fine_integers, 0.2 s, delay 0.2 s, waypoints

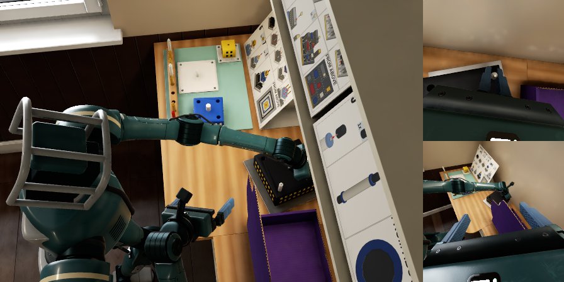R 364 -61 516, 46 69 -56, 89 -32 33, 110. L 736 192 107, 59 -3 -80, -6 -100 -1, 12. Base. Camera 357 -547 1623, 2 51 -86, 100 -7 -1
36415,-6107,51591,-19627,-16383,-13049,11000,73614,19153,10709,29727,-927,9792,1182,0,0,0

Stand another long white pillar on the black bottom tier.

36415,-6108,51585,-19626,-16385,-13050,11000,73610,19132,10703,29724,-928,9651,2782,13,-36,-2
